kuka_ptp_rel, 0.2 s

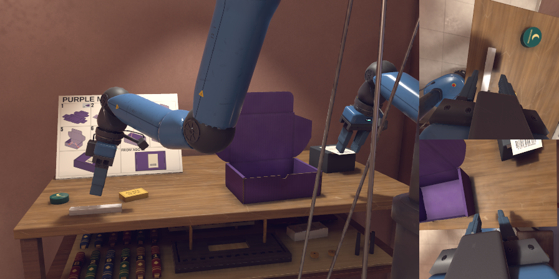R joints -2 -18 132 2 -91 2, 399 -194 142, 40 5 -91, 2 -100 -5, 39. L joints 31 13 89 -12 -92 53, 459 495 69, 2 26 -96, 100 -8 0, 48. Torso joints 831. Base. Camera -471 451 380, 94 -26 -21, -26 -96 0

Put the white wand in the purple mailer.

L: PTP_REL {A1 0.20, A2 0.08, A3 -4.10, A4 0.08, A5 4.09, A6 0.19}
